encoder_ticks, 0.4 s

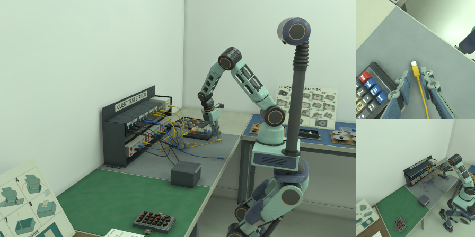R joints -20 36 -49 118 7 41 96, 363 -227 852, -22 -31 -93, -82 58 1, 23. Torso joints 293. Base. Camera -86 1823 1536, 31 -91 -27, -94 -33 2
1816,2456,1489,3396,2128,2519,3139,23,293,0,0,2048

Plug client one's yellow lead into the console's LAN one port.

1842,2483,1520,3403,2150,2477,3121,23,294,0,0,2048
